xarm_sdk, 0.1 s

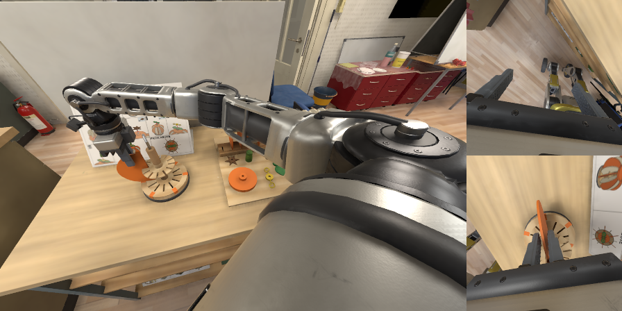R 562 -93 144, 0 1 -100, 83 -56 0, 14. L 280 250 302, 0 0 -100, 0 -100 0, 110. Base. Head -48 45. Camera 95 -60 504, 47 -52 -71, -74 -67 0
right.set_servo_cartesian([562.4, -93.1, 144.5, -179.9, -0.5, 55.8])
right.set_gripper_position(110)
left.set_servo_cartesian([280.1, 249.6, 302.1, -180.0, 0.0, 0.0])
left.set_gripper_position(850)
base.move(0.0, 0.0, 0.0)
head.move(-47.9, 45.1)

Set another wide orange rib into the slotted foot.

right.set_servo_cartesian([563.0, -93.3, 169.6, -180.0, -0.5, 55.8])
left.set_servo_cartesian([279.8, 249.5, 302.2, -180.0, 0.0, 0.0])
